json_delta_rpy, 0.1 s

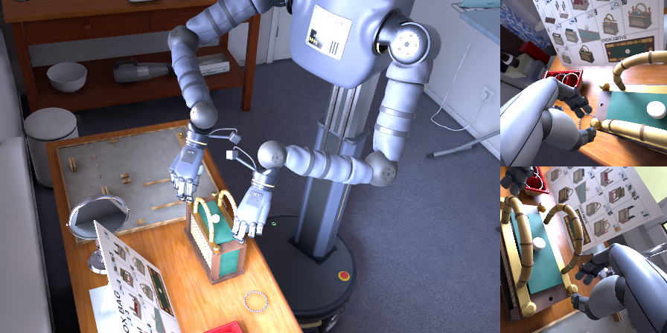R 546 -71 170, 0 0 -100, 93 37 0, 21, tips 15 29 124, 24 65 125, 6 65 125, -10 40 66, -21 39 60. L 541 129 170, 0 0 -100, -94 -34 0, 21, tips 15 -29 125, 24 -65 125, 7 -65 125, -10 -40 66, -21 -39 60. Base. Camera 1247 684 1202, -58 -46 -67, -68 73 9

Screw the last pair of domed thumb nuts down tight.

{"right": {"position": {"x": -0.5, "y": -0.7, "z": -2.5}, "grip": 0.21}, "left": {"position": {"x": -0.5, "y": -0.6, "z": -2.3}, "grip": 0.21}}
